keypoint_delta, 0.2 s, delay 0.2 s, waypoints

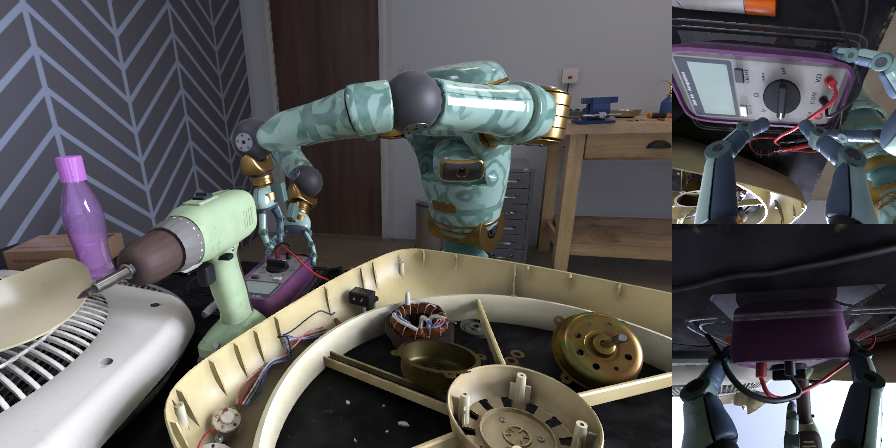R -104 285 686, -20 71 -67, 96 0 -29, 80, tips 0 -41 96, 0 49 96. L -116 230 638, 11 99 -3, 29 0 96, 22, tips 0 17 96, 0 -16 96. Camera 323, -2 31 95, 100 5 0

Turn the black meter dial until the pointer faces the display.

R500501500513498496485499505t500527499i500460503 L498534498501500500499500500t500500500i500500500
